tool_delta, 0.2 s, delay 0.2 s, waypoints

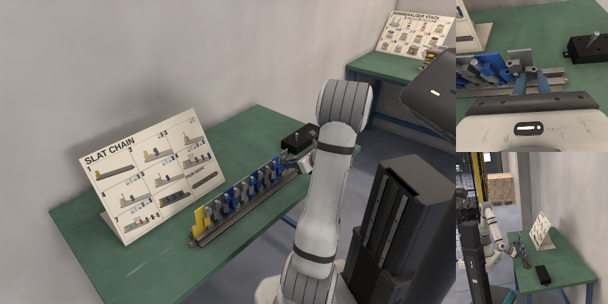R 185 713 904, -56 55 61, 73 -1 68, 22. Base. Camera 782, -4 58 81, 100 6 0

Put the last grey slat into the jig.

R500489501499501500478 B500500500
